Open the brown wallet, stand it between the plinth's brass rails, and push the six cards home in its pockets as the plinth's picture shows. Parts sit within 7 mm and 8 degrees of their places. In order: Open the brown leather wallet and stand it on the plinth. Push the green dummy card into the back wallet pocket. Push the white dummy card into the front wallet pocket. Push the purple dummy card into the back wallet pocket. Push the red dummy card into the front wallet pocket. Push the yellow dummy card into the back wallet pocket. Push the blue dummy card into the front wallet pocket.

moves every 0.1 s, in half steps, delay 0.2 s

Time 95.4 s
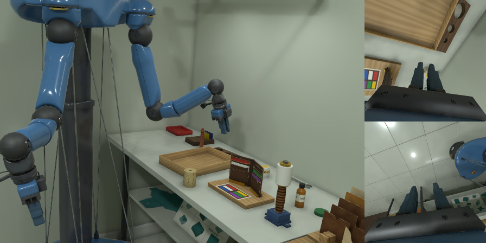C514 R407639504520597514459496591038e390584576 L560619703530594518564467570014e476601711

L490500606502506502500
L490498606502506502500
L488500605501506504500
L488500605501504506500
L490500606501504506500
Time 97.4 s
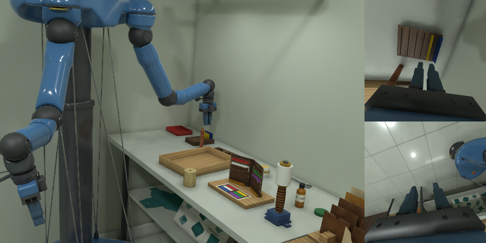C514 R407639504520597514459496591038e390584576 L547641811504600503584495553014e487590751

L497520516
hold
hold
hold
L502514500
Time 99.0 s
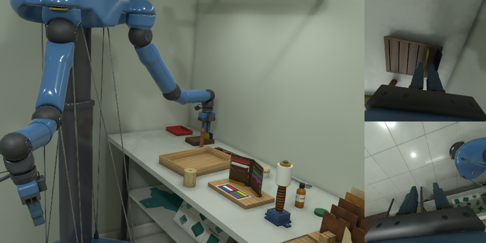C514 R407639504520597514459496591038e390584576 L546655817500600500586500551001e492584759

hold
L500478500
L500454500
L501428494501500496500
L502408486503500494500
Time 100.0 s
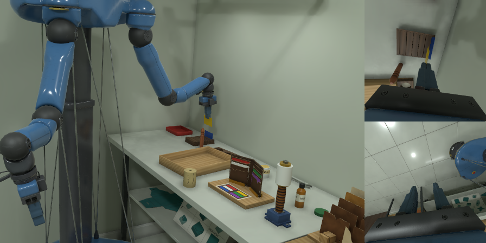C514 R407639504520597513459496591038e390584576 L548627809511599508586486549000e487590752

L514412440514506476500
L515422434512506476500
L515434425510504477500
L516448418506506477500
L518462410504506478500
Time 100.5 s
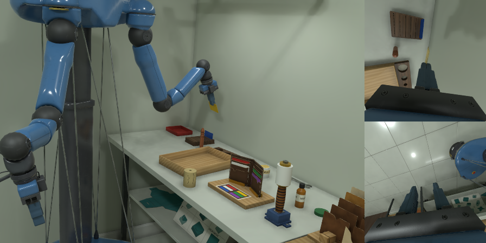C514 R407639504520597513459496591038e390584576 L552601790536591522581458541000e481597739

L517476401499506480500
L518488396495506481500
L519496392495508483500
L517498389494508485500
L515498389494506487500
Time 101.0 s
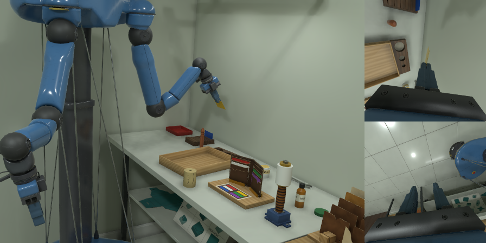C514 R407639504520597513459496591038e390584576 L557595765552583520574444537000e474601729

L515498389492506488500
L515500389493508491500
L515500389493508491500
L515500391493506493500
L515500391492506497500
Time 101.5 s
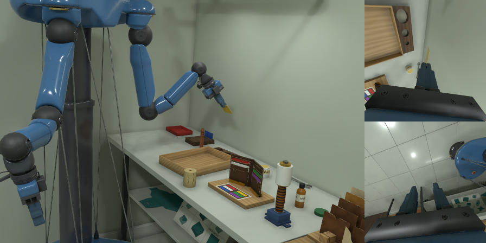C514 R407639504520597513459496591038e390584576 L561595734562577512570438535000e466603720

L515500389494508499500
L513500389494506501500
L513500391493506503500
L513500391493506505500
L511500390495506505500
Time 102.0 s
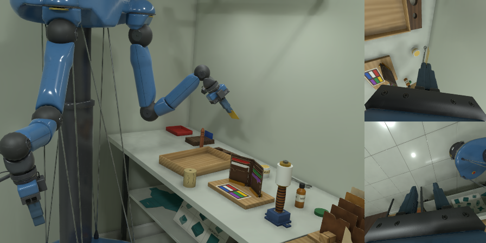C514 R407639504520597513459496591038e390584576 L565595703564576505571439535000e468603715

L511500390495506507500
L511504390494506509500
L510508392496506511500
L509516398498506512500
L509524400500506512500
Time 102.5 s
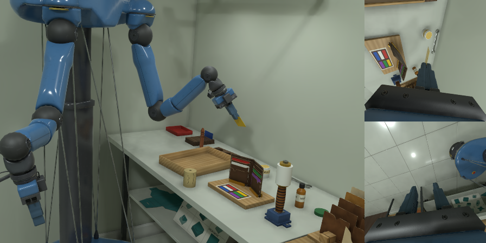C514 R407639504520597513459496591038e390584576 L569596672559581498576445534000e479599705

L508534404502506513500
L507542410506504515500
L507552414507504515500
L506560418509504516500
L505566422511504516500
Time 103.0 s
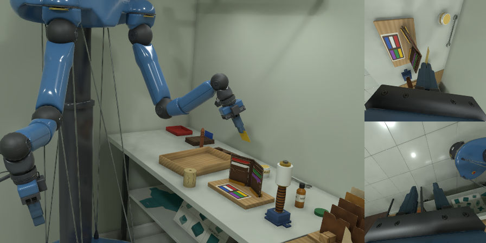C514 R407639504520597513459496591038e390584576 L572607643546589499585456528000e489591688

L508570428513504517500
L519560446512504514500
L532544467507504509500
L540528489503502505500
L541514507
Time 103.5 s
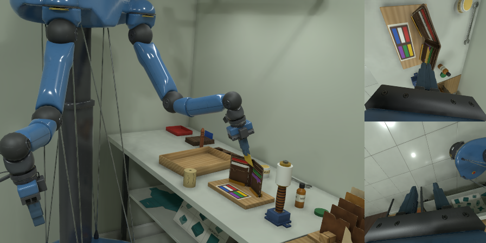C514 R407639504520597514459496591038e390584576 L575622627534594507591465522000e496582677

L527504511
hold
L500498500
hold
hold
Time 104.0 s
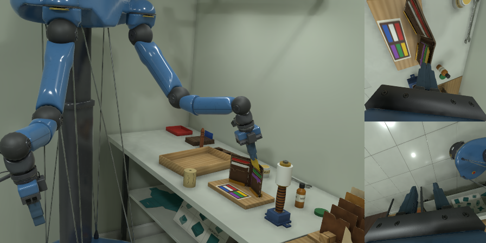C514 R407639504520597514459496591038e390584576 L582625627533594508592466521000e502576675

hold
L506500501
L510502502
L510504502
L508506501
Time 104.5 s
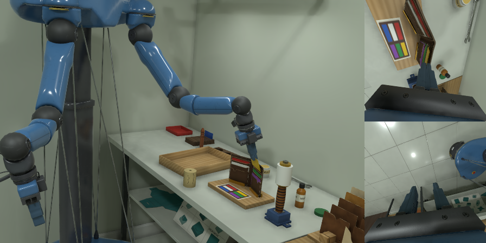C514 R407639504520597514459496591038e390584576 L583626627533594508592466521000e503576674

L504506501
L502508502
L500510502
L500510502
hold
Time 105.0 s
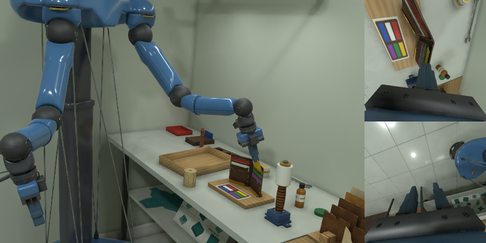C514 R407639504520597514459496591038e390584576 L584628627533594508592466521000e504574674

L498502500
hold
hold
L500502500500500500514
hold
hold
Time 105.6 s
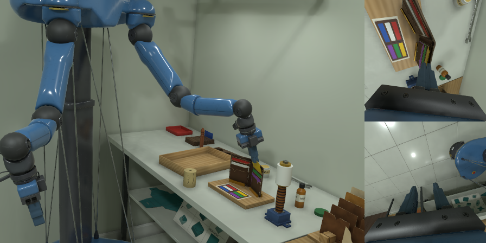C514 R407639504520597514459496591038e390584576 L584628627534594508591465521000e504575674

hold
hold
hold
L500494502
L494484501500500498500
L486474500
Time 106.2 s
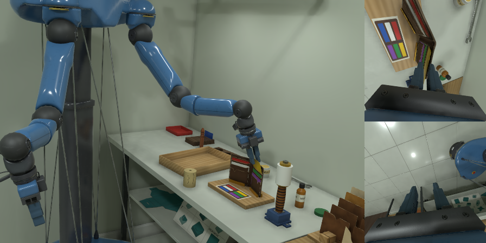C514 R407639504520597514459496591038e390584576 L584629627533594508592466521014e504575674

L474480496500502498500
L468494495
L476512496
L492522499
L510526504
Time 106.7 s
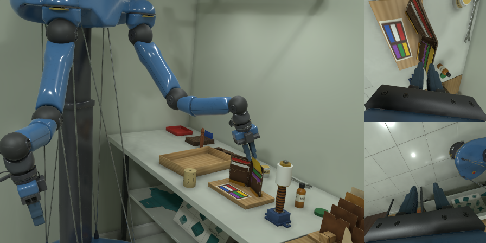C514 R407639504520597514459496591038e390584576 L579625626535593508591464520014e500578675

L521520506
L526518504
L521520506
L513520504
L506522501
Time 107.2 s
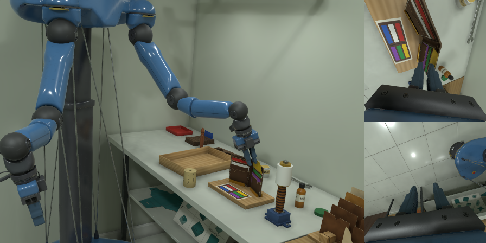C514 R407639504520597514459496591038e390584576 L582632627535593508591464520014e502576675

L502518500
L500512500
hold
L500500500
hold
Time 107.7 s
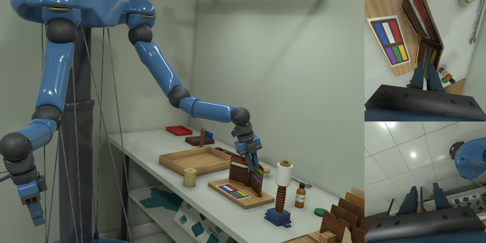C514 R407639504520597514459496591038e390584576 L584636627535593508591464520014e503576675

hold
L474488500
L451476504498498500500
L457464535496498497500
L474456571494496497500
L484458593494496499500
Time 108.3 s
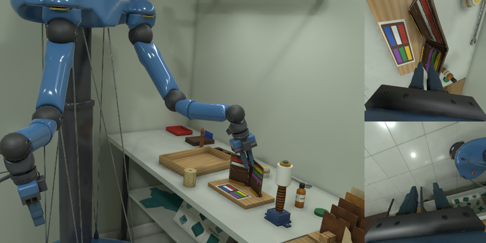C514 R407639504520597514459496591038e390584576 L577633628535593507591464521014e498580677

L491460602496496499500
L492466604496494497500
L490472604496494497500
L488478604498496500500
L488484605498496500500
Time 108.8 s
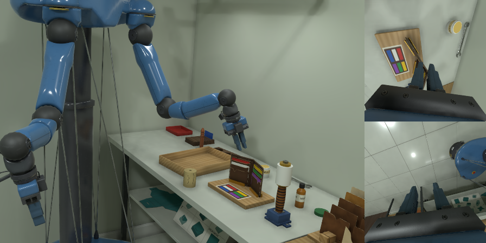C514 R407639504520597514459496591038e390584576 L573622654538593504589463526014e489592692

L489490610500494500500
L489494610500494500500
L489498610500494500500
L489500610
L489500610502496500500
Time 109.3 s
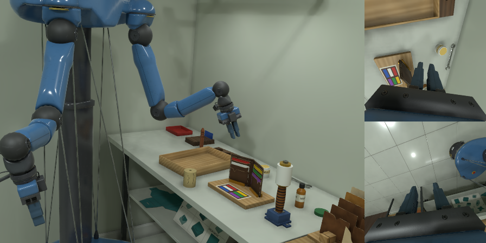C514 R407639504520597514459496591038e390584576 L570619683538593504588463531014e481599706

L488500607502494502500
L488500607502494502500
L487502609502496502500
L487500609501494504500
L487500609501494506500
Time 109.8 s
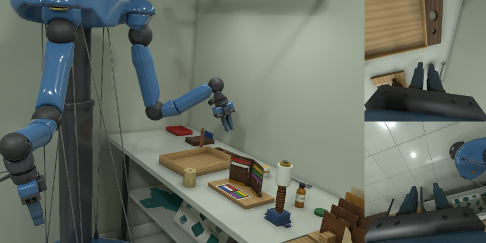C514 R407639504520597514459496591038e390584576 L566619717536593506587464535014e474602717

L487500609501496506500
L487500609501496506500
L488500607501494506500
L488500607501494506500
L485500609501494508500
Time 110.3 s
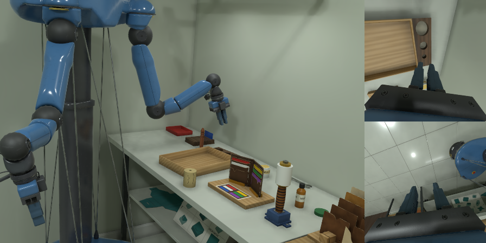C514 R407639504520597514459496591038e390584576 L562619744531595507587469538014e475601722

L485500609500494510500
L486504607500496510500
L486508603500496510500
L487516601500494510500
L487526597500494512500
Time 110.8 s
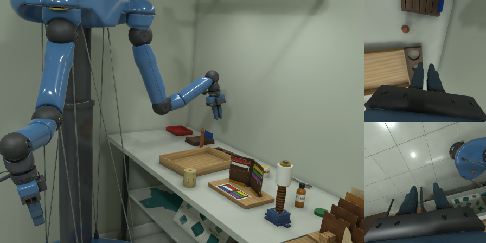C514 R407639504520597514459496591038e390584576 L558620774523597508587476542014e481598733

L488536593498494512500
L489544589498496510500
L488554583496496511500
L488564579494494511500
L489570577494494511500
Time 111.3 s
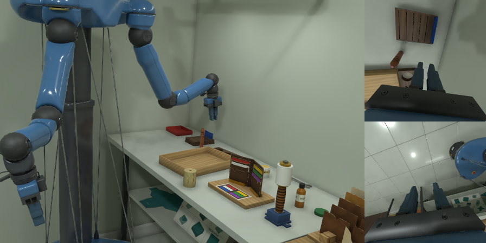C514 R407639504520597514459496591038e390584576 L554630800511599506587487547014e488592746

L489572573494496511500
L492558558496496510500
L496538538499498506500
L499518516
L499506504
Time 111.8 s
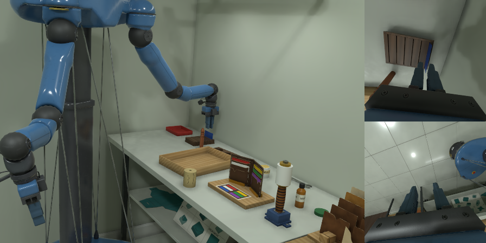C514 R407639504520597514459496591038e390584576 L551647819501600500586499551014e495582761

L500500500500500500500
hold
hold
L502514500
L502526500
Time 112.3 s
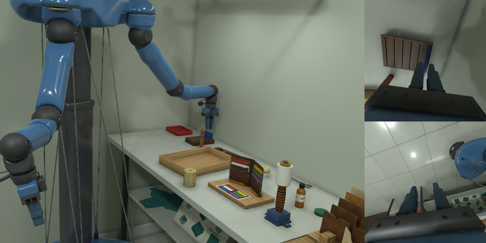C514 R407639504520597514459496591038e390584576 L551649820500600500586500551014e496579763

L502528500
L500524500
L500514500
hold
hold
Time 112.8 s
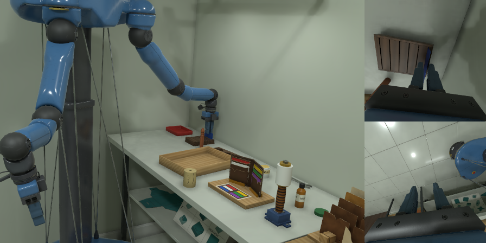C514 R407639504520597514459496591038e390584576 L551655820500600500586500551014e497578764

L500498500502500500486
hold
hold
L498500500
hold
hold
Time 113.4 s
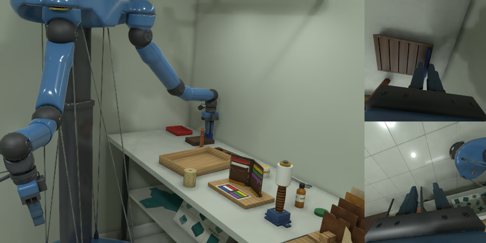C514 R407639504520597514459496591038e390584576 L551655820500600500586500551014e497578764

L500500500
hold
hold
L500480500
L500456500
L501432492
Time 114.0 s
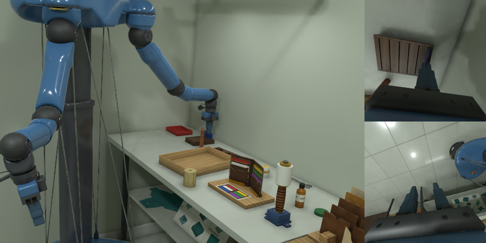C514 R407639504520597514459496591038e390584576 L551653820500600500586500551000e497579763

L501420480501498496500
L506436450504496489500
L508462416509496483500
L509476398511494482500
L510480392510494479500
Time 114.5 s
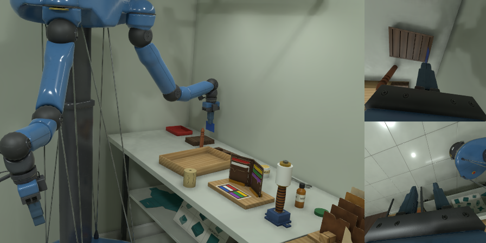C514 R407639504520597513460496591038e390584576 L552637810508600505584491553000e490589753

L510484392510494479500
L510484394507494481500
L510484394505494481500
L510482392503494480500
L511482390503494482500
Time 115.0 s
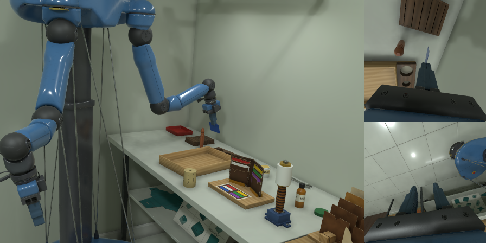C514 R407639504520597513459496591038e390584576 L555631780526596515577471556000e476600732

L510482392501494484500
L510482392497496483500
L508482392494496485500
L508484392494496487500
L508484392494496487500
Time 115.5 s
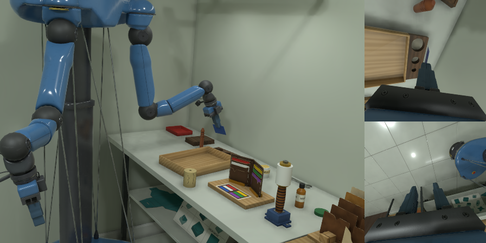C514 R407639504520597514459496591038e390584576 L558627753539591517569459559000e466603722

L508482392494494489500
L508482392493494493500
L506482392493496495500
L506484392492496497500
L506484392494496501500
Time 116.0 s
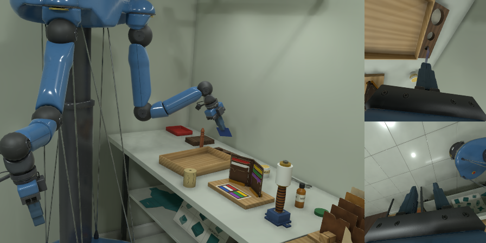C514 R407639504520597514459496591038e390584576 L561622723547587515562456565000e460604718

L504484391493496503500
L504482391493494505500
L504482391495494505500
L504484391495496507500
L504484393493496507500
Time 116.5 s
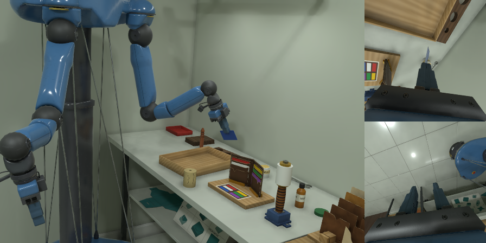C514 R407639504520597513459496591038e390584576 L562617689545589513558461571000e471602710

L504484393495494507500
L502488393498494510500
L502492393500494510500
L502498395502494511500
L502512405506494513500
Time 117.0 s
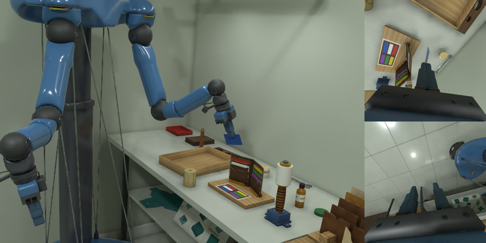C514 R407639504520597513459496591038e390584576 L563613662537592512557467575000e482597698

L502530419510494514500
L500558441512494512500
L500578464512496512500
L508576491509496510500
L516560513505496507500
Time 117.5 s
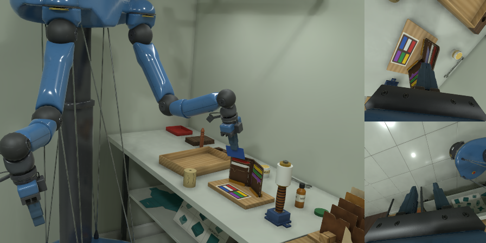C514 R407639504520597514459496591038e390584576 L564623640525594523556466576000e492586681

L524536528
L525514533500500500500
L514504523
L505500507
hold
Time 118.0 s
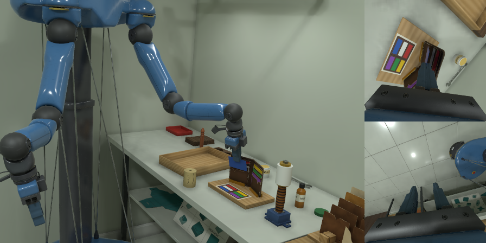C514 R407639504520597514459496591038e390584576 L569634645520594527556466576000e496584680

hold
L504500503
L509502508
L509504510
L505504507
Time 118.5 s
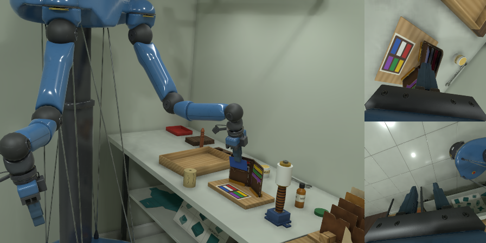C514 R407639504520597514459496591038e390584576 L570634646521594527556466575000e497584681

L501506504
L500508500
L500510500
L500510500
hold
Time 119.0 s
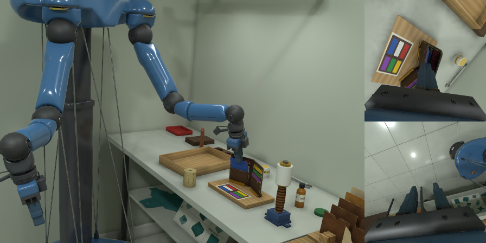C514 R407639504520597514459496591038e390584576 L571636646520594527556466575000e497584681

hold
L500502500500500500514
hold
hold
hold
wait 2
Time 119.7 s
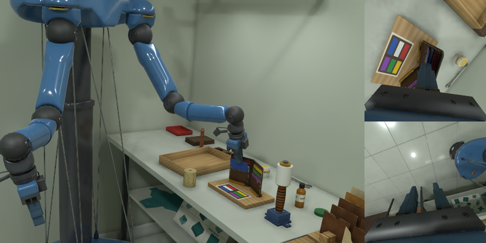C514 R407639504520597514459496591038e390584576 L571637646521594527556466575005e497584681

L498496500
L494484497502500498500
L490476490
L485480481
L482494477
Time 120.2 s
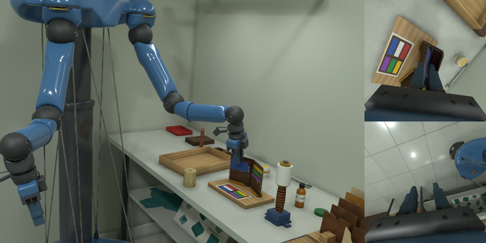C514 R407639504520597514459496591038e390584576 L570636646521594528556465575014e497584681

L487512482
L495524493
L505524507
L513518518
L515518521
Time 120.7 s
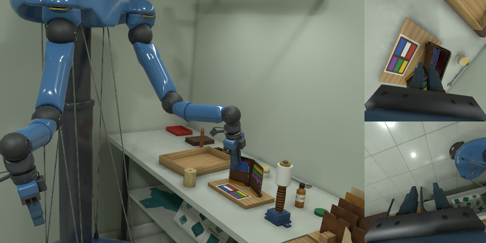C514 R407639504520597514459496591038e390584576 L567637642521593528556465575014e496583679

L513520518
L508524512
L503522505
L502518502
L502512502
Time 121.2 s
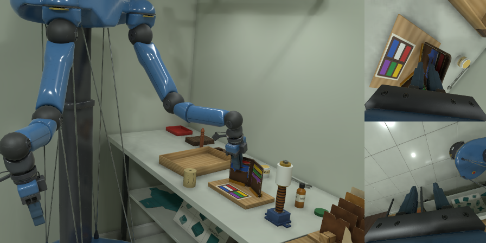C514 R407639504520597514459496591038e390584576 L570643646521594528556465575014e497584681

hold
L500500500
hold
hold
L483488479
L464474459500500500540
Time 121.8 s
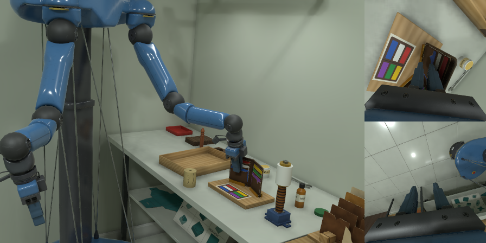C514 R407639504520597514459496591038e390584576 L571646646521594528556465575014e497583681

L451460453500500498540
L443448456502500500540
L440440459502498500540
L443442464500498500540
L454456472500500502530
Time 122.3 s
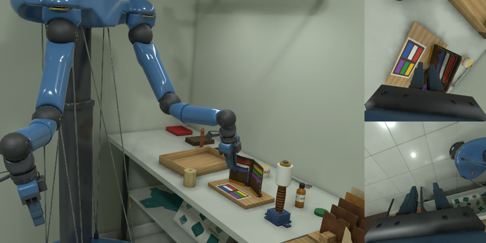C514 R407639504520597514459496591038e390584576 L561637637522593529556464575015e492584677

L469470482
L485484491
L496496497500500500500
hold
hold
